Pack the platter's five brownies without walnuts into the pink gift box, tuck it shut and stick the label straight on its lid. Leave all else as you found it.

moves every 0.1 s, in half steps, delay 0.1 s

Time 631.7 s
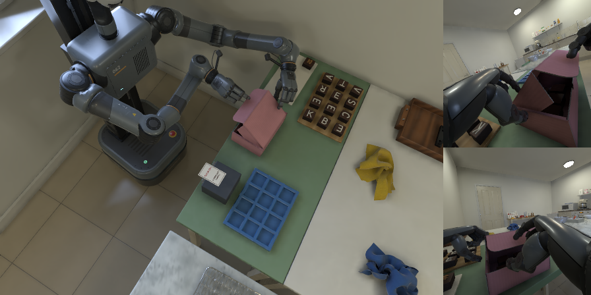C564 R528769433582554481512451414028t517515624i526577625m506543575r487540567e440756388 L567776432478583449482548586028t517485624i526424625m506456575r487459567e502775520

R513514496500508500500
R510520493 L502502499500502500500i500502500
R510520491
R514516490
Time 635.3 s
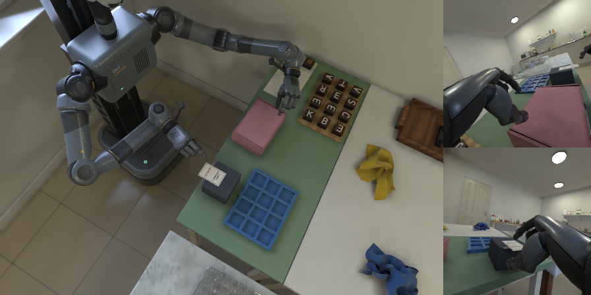C564 R481777370568562461514436424028t517515624i526577625m506543575r487540567e378764348 L566769420473580446486552584029t517485624i526423625m506456575r487459567e506772511

R471498452e446466487
R489498483498502501500
hold
L501502502
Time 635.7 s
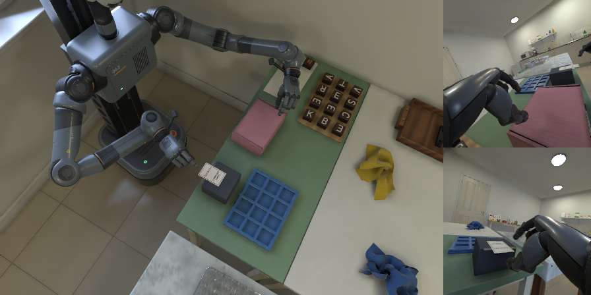C564 R477777363567562459515435425028t517515624i526577625m506543575r487540567e370760347 L566769420473580446486552584029t517485624i526423625m506456575r487459567e506772511

hold
hold
R511512495t500503500i500498500
R524522489502500499500t500505500i500496500 L500500500
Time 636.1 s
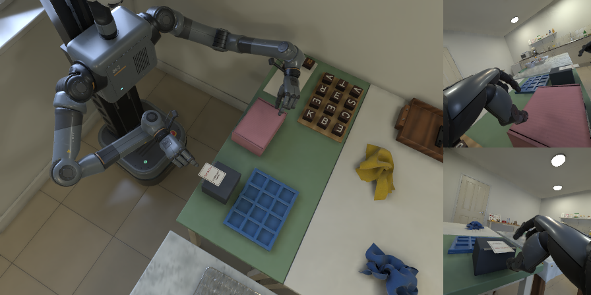C564 R478778363567562459514435425028t517516624i526577625m506543575r487540567e371760347 L566769420473580446486552584029t517485624i526423625m506456575r487459567e506772511

R528524488i500496500
R526520488t500504500i500496500
R524516489t500504500i500496500
R524510489t500504500i500496500
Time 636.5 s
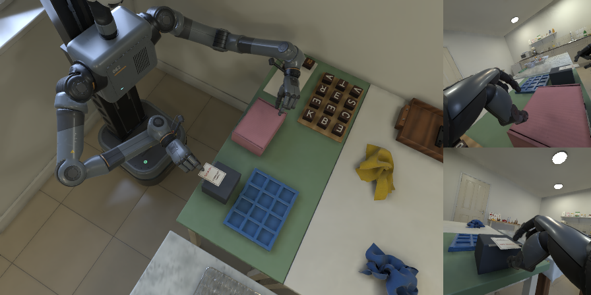C564 R484783360567562460514436425020t517521624i526572625m506543575r487540567e374763348 L566769420473580446486552584029t517485624i526423625m506456575r487459567e506772511

R518504491t500504500i500496500
R512502492t500504500i500496500e508494498
R505500496t500504500i500496500
Rt500504500i500496500
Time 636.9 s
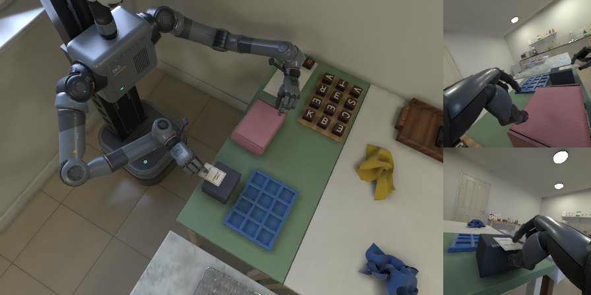C564 R487783358567562460514436425013t517526624i525567625m506543575r487540567e376762348 L566769420473580446486552584029t517485624i526423625m506456575r487459567e506772511

Rt500504500i500496500
Rt500504500i500496500
Rt500504500i500496500
Rt500505500i500496500
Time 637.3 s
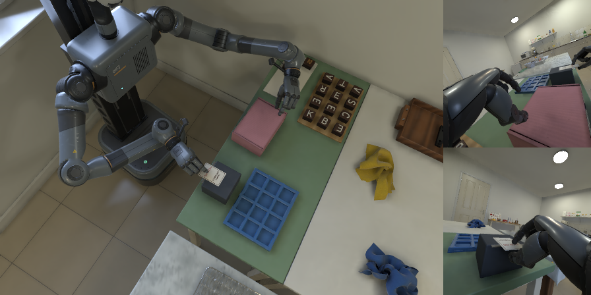C564 R487783358567562460514436425006t517530624i525562625m506543575r487540567e376762348 L566769420473580446486552584029t517485624i526423625m506456575r487459567e506772511

Rt500505500i500496500
Rt500505500i500496500
Rt500505500i500495500
Rt500505500i500495500
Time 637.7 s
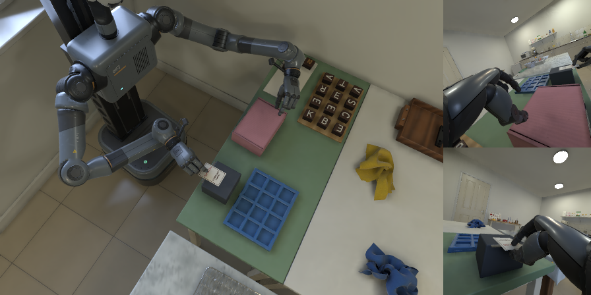C564 R487783358567562460514436425000t517535624i524558625m506543575r487540567e376762348 L566769420473580446486552584029t517485624i526423625m506456575r487459567e506772511

R500496500t500506500i500501500
R502492499t500505499i500501499
R501484498t500505498i499494498r500500499
R501474498t500508497i499490497m500500497r500500497
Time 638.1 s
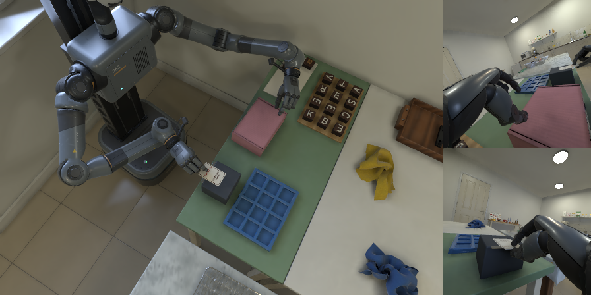C564 R487781359567562460514436425000t518539624i524557625m506543575r487540567e376762347 L566769420473580446486552584029t517485624i526423625m506456575r487459567e506772511

R499458498t500508497i499489497
R500442500m500500497r500500497e503476491
R507436508t501503499i500497499m500500497r500500497e519478492
R518440520t501502499i500499499m500500497r500500497e535488498
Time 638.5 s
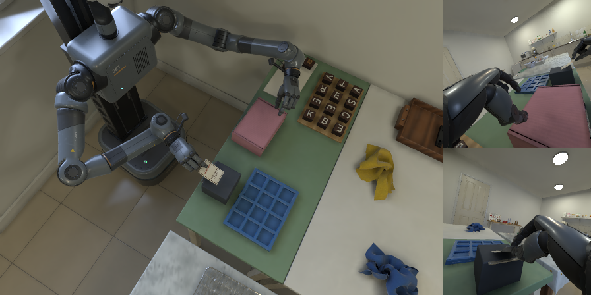C564 R487770359567562460514436425000t516541623i524552624m506543571r487540563e378758346 L566769420473580446486552584029t517485624i526423625m506456575r487459567e506772511

R540460543501502502500m500500497r500500497e567506507
R557478560m500500497r500501498e597518524
R567492570500502500500m500501498e606522535 L501500502
R569496571502502499500i500498500e602516543 L501500502
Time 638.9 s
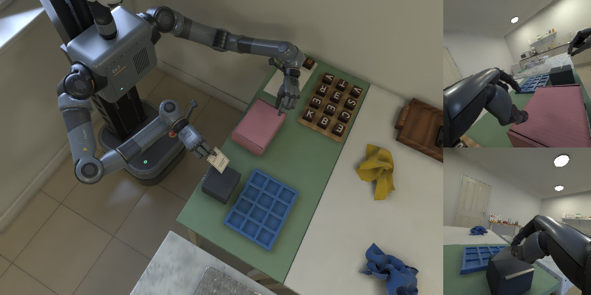C564 R499764370566563459514436424000t517541622i524553624m506544567r487541560e397761350 L566769420473580446486552584029t517485624i526423625m506456575r487459567e506772511

R567498572502502501500i500497500r500501500e598512548
R567498572501502502500t502503499i500496499r500501499e593506554
R567500570501502502500t502504499i500495498m500500499e587502560 L499500498
R567498570500502500500t502506498i500495497m500500498r500501498e579496564
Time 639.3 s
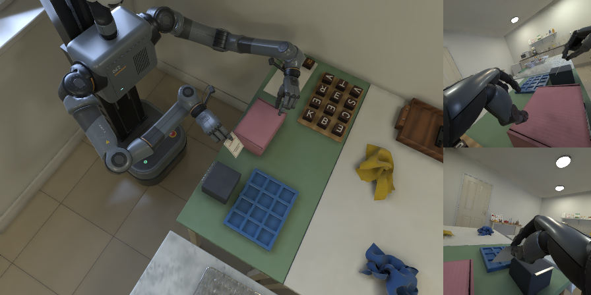C564 R514764386564564458513437423000t517541623i524552624m506544567r487542559e418762362 L566769420473580446486552584029t517485624i526423625m506456575r487459567e506772511

R567498570500502500500t502507498i500494497m500500497r500501498e575494570
R567498570502502501500t502508497i499493497r500501498e570490573
R567498572t502507498e562488576
R567498572500502500500e557484581
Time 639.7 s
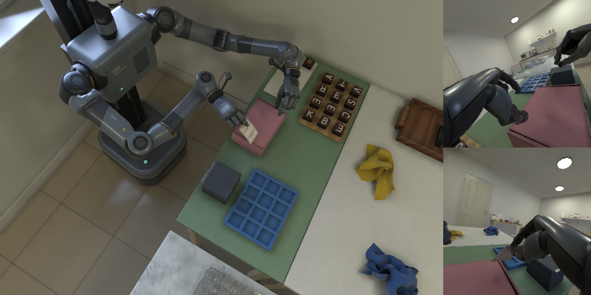C564 R529764401563565457512438423000t517542622i524552624m506544564r486543557e433760378 L566769420473580446486552584029t517485624i526423625m506456575r487459567e506772511

R566498568500502500500m500501499e552480585
R560500563e544472579
R537500539502500499500e526472545
R515498514e510480514
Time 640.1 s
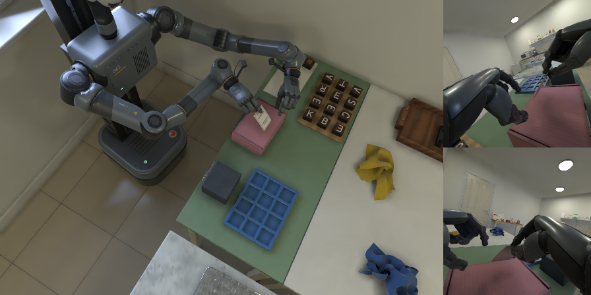C564 R542763414562565456510437423000t517542622i524552624m506545563r486543557e443755394 L566769420473580446486552584029t517485624i526423625m506456575r487459567e506772511

hold
Rt502503499i500495498
Rt502501500i500498500m500499501
Rm500499503r500499501
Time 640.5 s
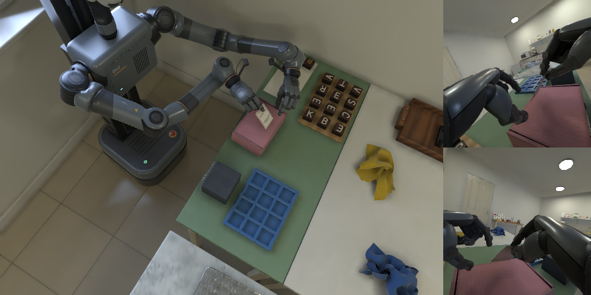C564 R542763414563565456510438422000t517541623i524552624m506545563r486543557e443754394 L566769420473580446486552584029t517485624i526423625m506456575r487459567e506772511

Ri500498499r500499502
Rm500500503
R499500498
R498502499
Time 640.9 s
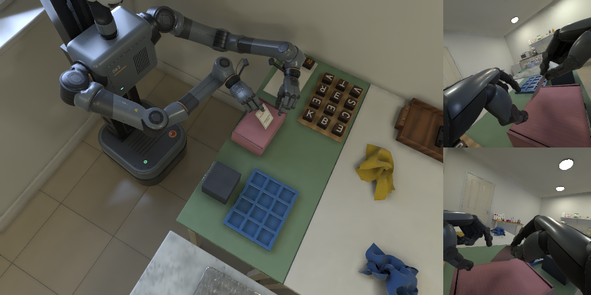C564 R542763414563565456510438422000t518541623i524553624m506544567r487542559e443754394 L566769420473580446486552584029t517485624i526423625m506456575r487459567e506772511

hold
hold
hold
R519514492490496507500e505488503 L497500490
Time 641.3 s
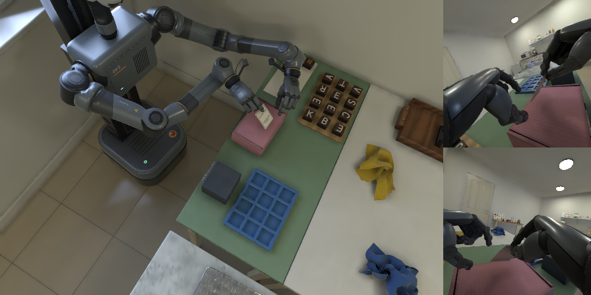C564 R542764414563565457510438422000t518541623i524553624m506545567r487542559e443754393 L566769420473580446486552584029t517485624i526423625m506456575r487459567e506772511

R532532488479494514500e511474507 L494500481
R510536499486496510500t501502499i500497499r500500501e506488505 L490504474
R482534516t501503499i500496499e498508499 L486506467
R470534519t501502499i500497499m500500499 L480506462
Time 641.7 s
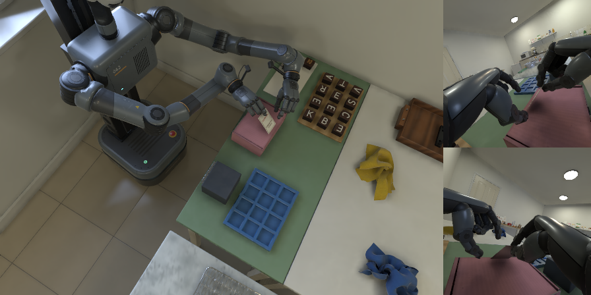C564 R544771414559565452517432429000t518541623i524553624m506545567r487542560e444752394 L564770415472580446486552584029t517485624i526423625m506456575r487459567e506772509

R475534516 L480508460
R483532511e498506501 L479512456
R488530510m500500501e502494501 L475516457
R493516504e502494501 L480516466
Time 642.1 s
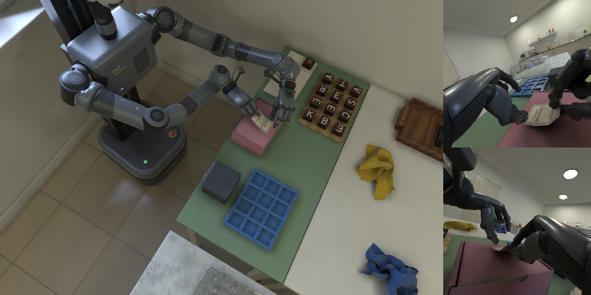C564 R540778416560565452517432429000t517540623i524552624m506544567r487542560e443754394 L559773405473580446486552584029t517485624i526423625m506456575r487459567e505775505

R496504501 L482518476
L490518488
L493516496
R502500499 L488512503t499501500
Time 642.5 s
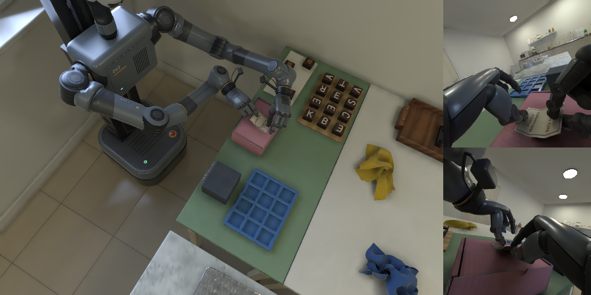C564 R539778417560565452517432429000t518540623i524552624m506545567r487542560e443753394 L557776402473580446486552584026t518482623i526423625m506456575r487459567e504776504

R503500497 L480510510
R505500496 L477508515498500501500t499505501
R505500496 L480506516t500507501
L486506510t500508501
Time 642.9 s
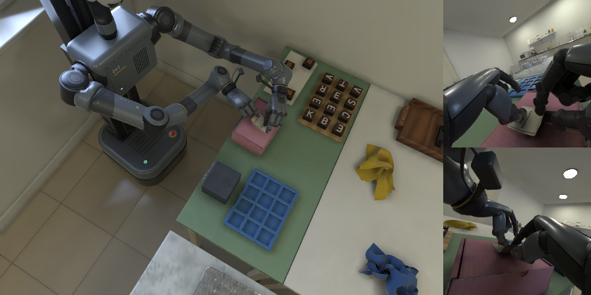C564 R540778416560565452517432429000t517540623i524552624m506545567r487542560e443753394 L552776405473579446486553584023t517479623i526423625m506456575r487459567e501779509

Lt500510501
Lt500510501
L501506502t500511501
Lt500512500
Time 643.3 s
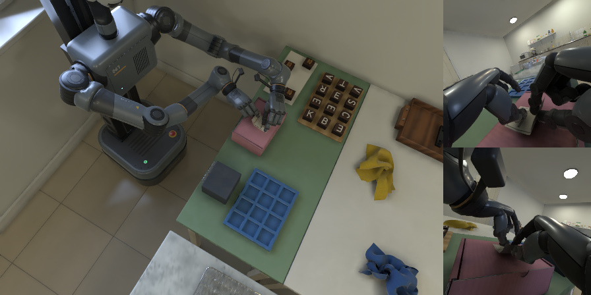C564 R540779416560565452517432429000t517540623i524553624m506545567r487542560e443753394 L552776405473579446486553584024t517480623i526423625m506456575r487459567e501779509

Lt499512500
R501500498t500501500i500499500 Lt499513500
R501498498t499500500i500499500 L502510499
R503498497t500499500i500501500 L502512501502500499500t499513501
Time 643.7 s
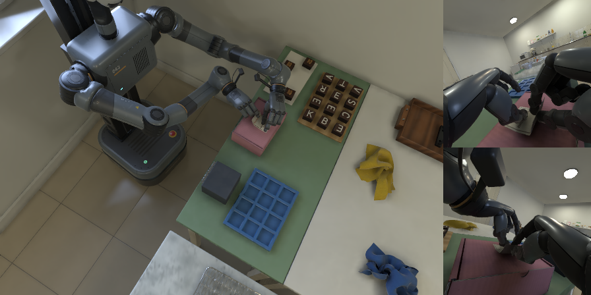C564 R540778416560565452517432429000t517540623i524553624m506545567r487542560e443753394 L552776405473579445486553584026t518482623i526423625m506456575r487459567e501779509

R503498497t500498500i500502500 Lt498513501
R503498495501498504500t500498500i500503500
R502496493502494506500t500497500i500503500 Lt497514500
R500496494504490507500t500496500i500504500 L500514500t497515500
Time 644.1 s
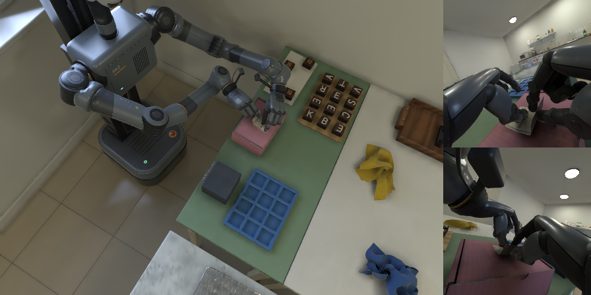C564 R540778415559566454520433429000t517537623i524555624m506545567r487542560e443753392 L552776405473580446486553584026t518482624i526423625m506456575r487459567e501779509

R501496496507488510500t500496500
R498498499507488510500 Lt497516500
R493498504505490509500 Lt497516500
R490498507504492507500t500500499
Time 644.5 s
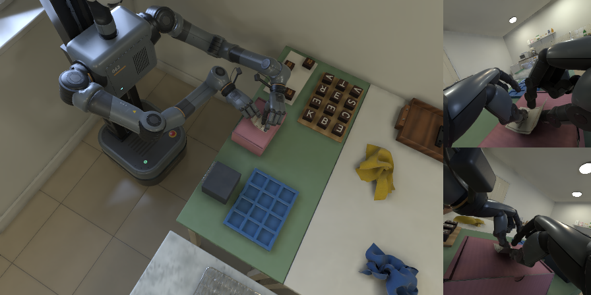C564 R539777415558573462531438428002t517533623i525558624m506545567r487542560e441752387 L552776405473580446486553584026t518483624i526423625m506456575r487459567e501779509

R486494510502494506500 Lt496516499
R481492514501496504500 Lt495516499
R480492516t500502499 L502516501t493514499
R482492516e501494498 Lt491512499
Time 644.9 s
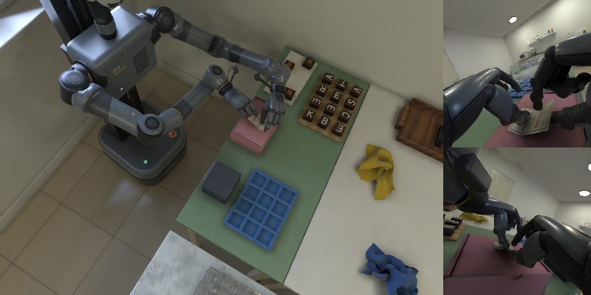C564 R536777417556575465535440428002t518533623i525558624m506545567r487542560e440752385 L551775405473580446486552584032t522489624i526423625m506456575r487459567e501779509

R487494514 Lt491510499
Rt499502500 Lt490508499
Lt489507500
Lt488506500
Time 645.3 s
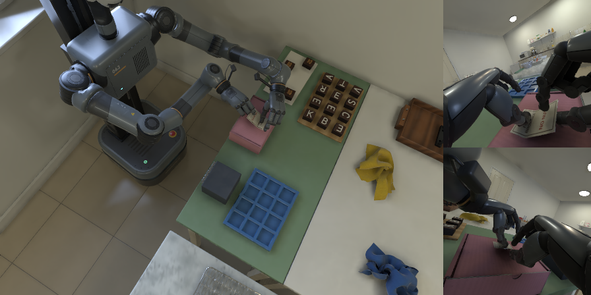C564 R535777418556575465535440428000t518535623i525558624m506545567r487542560e440751385 L551775405472580447486552584033t522489623i526423625m506456575r487459567e502779509

Lt487505500
Lt486505499
R501498502504496505500t500494500i501506500m500500503r500499503 Lt487506499
R505502494508492512500t500492501i501507501m500499505r500499504 L506520498500500500500t489506499
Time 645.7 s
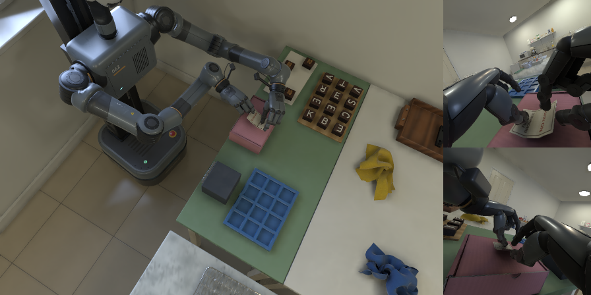C564 R534776419556576466536441428001t517534623i525559624m506544568r487542560e440751384 L551775405473580446486552584029t516486624i526423625m506456575r487459567e501779509

R508504491509490518500m500500505r500499505
R508504493510488520500t500496501m500500504r500499504
R507504496511488522500t500498500i500501500 Lt492507499
R506508498511488522500i500501500m500500502
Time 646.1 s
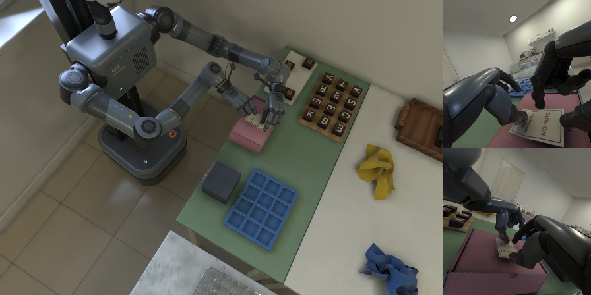C564 R534776418546586477550453427011t517527624i525565625m506544574r487540566e439750381 L551775405473580447486551585028t515485624i526423625m506456575r487459567e502779509

R506510498508490521500t500499500r500500501 Lt493507499
R506508498508490521500
R508508498509488522500e500486494 Lt494507499
R508508498509488522500 Lt494507500
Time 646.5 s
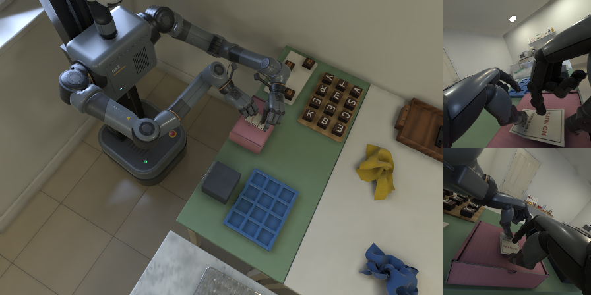C564 R535778419533593486563467429012t517526624i525566625m506544575r487540567e438749379 L551775405473580447486551585028t515484623i526423625m506456575r487459567e502779509

R506506498507492517500 Lt495507500
R502504499503496510500
R500502500502496506500
R500502500501498504500 Lt496506500
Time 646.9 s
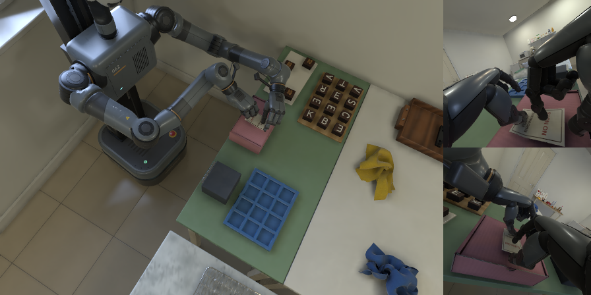C564 R534779419526596491569475431012t517526624i525566625m506544575r487540567e438748379 L551775405473580447486551585028t515484623i526423625m506456575r487459567e502779509

R502502499501498504500
R502502499501498504500
R500502500501498504500 L506516498
R500502500501498504500
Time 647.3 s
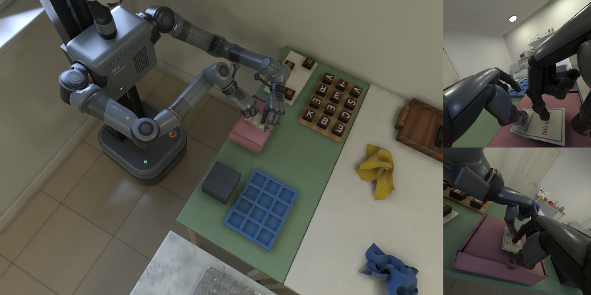C564 R534779420523597492570478432012t517526624i525566625m506544575r487540567e438748379 L552776405473580447486551585028t516484623i526423625m506456575r487459567e502779509

R502500499501498504500 Lt496506501
R502500499501500504500
R500502500501500504500
hold
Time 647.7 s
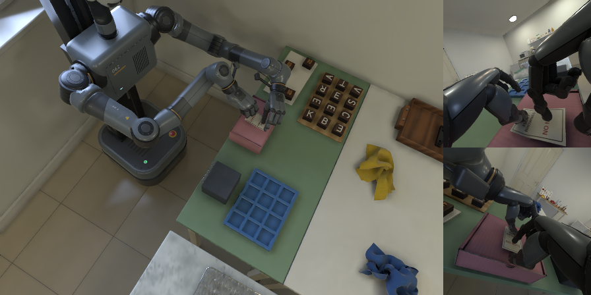C564 R533779420521598493571480433012t517526624i525566625m506544575r487540567e438747379 L552775405473580447486551585027t517484624i526423625m506456575r487459567e502779509

Lt496507500
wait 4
R505504496 Lt496508499
hold
R506504498
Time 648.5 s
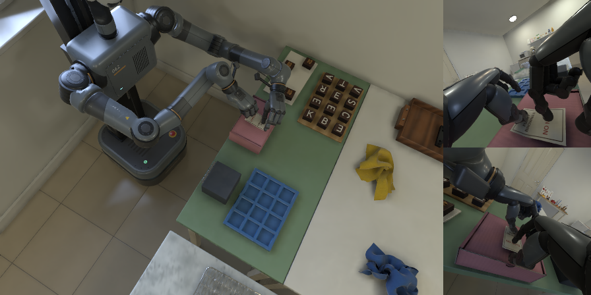C564 R534779420520598493571480433012t517526624i525566625m506544575r487540567e438747379 L552776405473580447486551585028t517484623i526423625m506456575r487459567e502779509

hold
R502502499
R500502500501500498500
R487500506505504488500 L502502501498494501500
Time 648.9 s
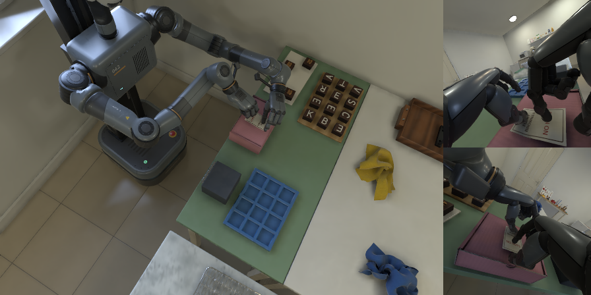C564 R534779420521598493571480433012t517526624i525566625m506544575r487540567e438747379 L552776405473580447486552585028t517484623i526423625m506456575r487459567e502779509

R470500513508510479500 L500488506498488501500t496507501
R462500520510512472500 L487488514499490498500
R459500525510512472500 L475494520t500501500
R463508523510512472500e483528491 L480508516t503495500
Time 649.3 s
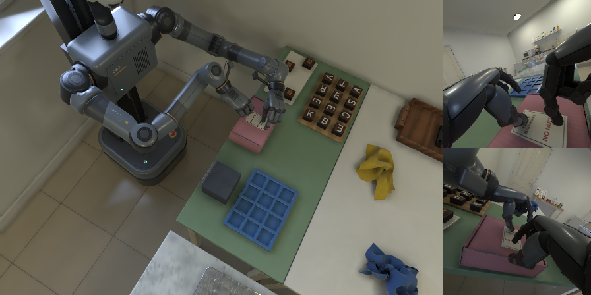C564 R528779423537593497562473427012t517526624i525566625m506544575r487540567e434754375 L550774407476580445481552584035t513491624i526423625m506456575r487459567e499781514

R469516522510512472500 L492518507t503494500
R472522519510512472500 L498506501
R475524520510512472500 L496490501t501498500
R478530517510512472500 L488488503
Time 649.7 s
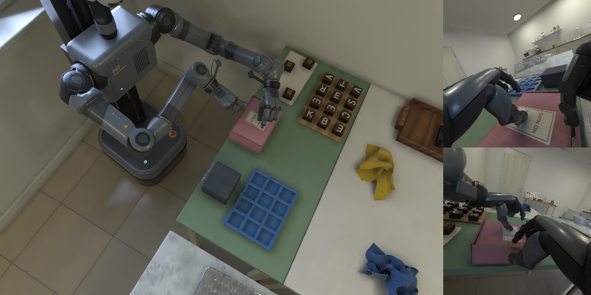C564 R522781428557582499548466419012t517526624i525566625m506544575r487540567e431761375 L548775409476580445481552583028t516485624i526423625m506456575r487459567e498782516

R482536518510510472500 L480494510t501500500
R489538514509510474500e493528512 L484508509
R497540509508510479500e496524514 L495518504
R500542508507508481500e494524516 L498506501
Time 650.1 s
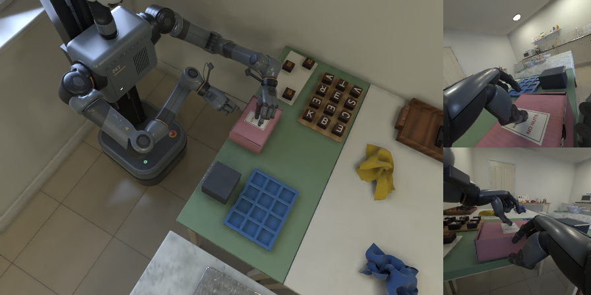C564 R519788432572569499534463413012t517526624i525566625m506544575r487540567e429768378 L545775410477580445481552583028t517484624i526423625m506456575r487459567e496783518

R504540505507508481500e494524516 L496488501
R506526500505504488500 L488486508
R511514495503502495500 L481494512
R512508492 L484510509
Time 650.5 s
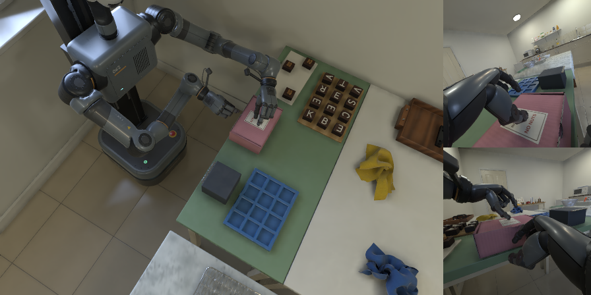C564 R520795432580560499526464411012t517526624i525566625m506544575r487540567e428772381 L543774411477580445481552583028t517484624i526423625m506456575r487459567e495784520

R510504493 L493518504
R507502494 L498506501
R503500497 L496486501
L487486506
